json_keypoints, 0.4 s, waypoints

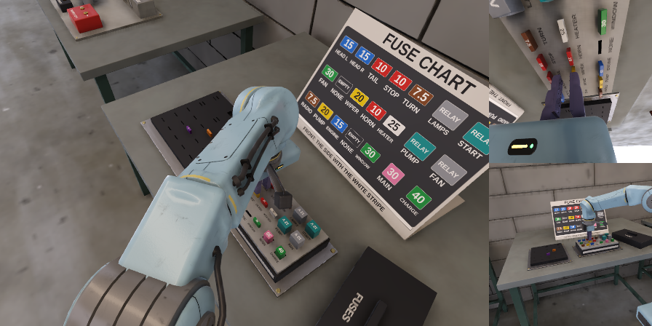R 489 343 65, 0 0 -100, -100 2 0, 13. Base. Camera 253 67 585, 37 51 -78, 82 -57 2
{"arm": {"points": [488.9, 343.1, 184.9, 505.3, 343.0, 64.9, 472.5, 343.6, 64.9]}, "base": [0.0, 0.0, 0.000]}

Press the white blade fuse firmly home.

{"arm": {"points": [488.3, 339.1, 213.7, 504.9, 339.1, 93.7, 472.1, 339.7, 93.6]}, "base": [0.0, 0.1, 0.000]}
